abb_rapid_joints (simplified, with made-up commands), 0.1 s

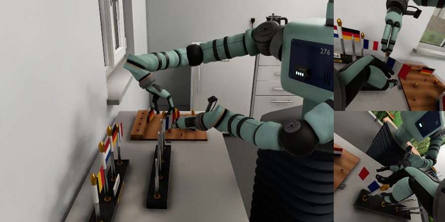R joints 54 59 -40 75 157 -136 -58, 457 -322 169, 0 0 -100, -71 71 0, 25, tips 12 21 104, 20 58 105, 5 58 105. L joints 63 -2 -78 73 13 -34 136, 391 -301 116, -20 -83 -53, -97 23 0, 13, tips 13 -26 105, 18 -52 105, 4 -52 105. Torso joints 272. Base. Camera 841 601 589, -37 -85 -38, -92 40 -1
T_ROB_R: MoveAbsJ [53.7,58.6,-40.1,74.5,157.4,-135.9,-57.9], v10, fine, tool0;
T_ROB_R: g_MoveTo 24.8;
T_ROB_R: Set_thumb [12.1,20.8,103.9];
T_ROB_R: Set_index [19.6,58.4,105.1];
T_ROB_R: Set_middle [4.7,58.0,104.5];
T_ROB_L: MoveAbsJ [62.7,-1.6,-78.3,72.6,13.1,-34.3,135.6], v10, fine, tool0;
T_ROB_L: g_MoveTo 12.8;
T_ROB_L: Set_thumb [12.9,-26.4,104.5];
T_ROB_L: Set_index [17.7,-51.7,104.8];
T_ROB_L: Set_middle [3.5,-51.9,105.2];
Set_torso [271.8];
Set_base [0.0,0.0,0.0];

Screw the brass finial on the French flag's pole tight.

T_ROB_R: MoveAbsJ [52.9,59.1,-39.7,75.9,157.1,-135.2,-57.6], v60, fine, tool0;
T_ROB_R: g_MoveTo 15.8;
T_ROB_R: Set_thumb [13.1,24.8,103.9];
T_ROB_R: Set_index [19.6,51.4,105.1];
T_ROB_R: Set_middle [5.7,51.5,104.5];
T_ROB_L: g_MoveTo 13.0;
T_ROB_L: Set_thumb [12.8,-26.9,104.6];
T_ROB_L: Set_index [17.7,-52.1,104.6];
T_ROB_L: Set_middle [3.5,-52.1,105.3];
